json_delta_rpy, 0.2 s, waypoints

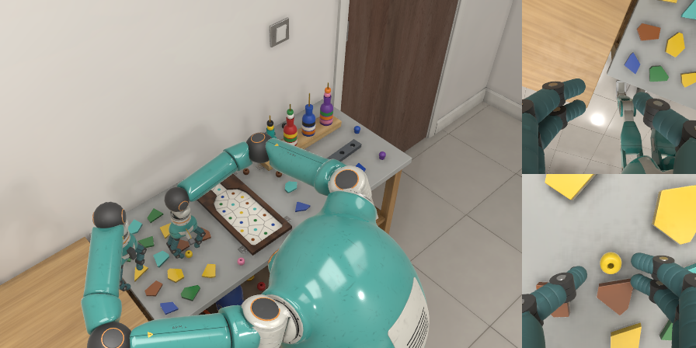R 515 -16 41, 0 0 -100, 48 88 0, 42, tips 0 -30 145, 12 29 146, -12 29 147. L 476 240 252, 0 0 -100, 0 -100 0, 45, tips 0 32 146, 12 -30 147, -12 -30 147. Base. Camera -272 726 1434, 39 -58 -71, -86 -51 -4

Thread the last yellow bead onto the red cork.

{"right": {"position": {"x": 0.0, "y": 0.0, "z": -5.5}, "rotation": {"roll": 0.0, "pitch": 0.0, "yaw": -0.1}, "grip": 0.26, "thumb": {"thumb_x": 0.0, "thumb_y": 5.0, "thumb_z": 0.0}, "index": {"index_x": 0.0, "index_y": -4.0, "index_z": 0.0}, "middle": {"middle_x": 0.0, "middle_y": -5.0, "middle_z": 0.0}}, "left": {"position": {"x": 0.0, "y": 0.1, "z": -0.2}, "thumb": {"thumb_x": 0.0, "thumb_y": -0.1, "thumb_z": 0.0}, "index": {"index_x": 0.0, "index_y": -0.2, "index_z": 0.4}, "middle": {"middle_x": 0.0, "middle_y": -0.2, "middle_z": 0.4}}}
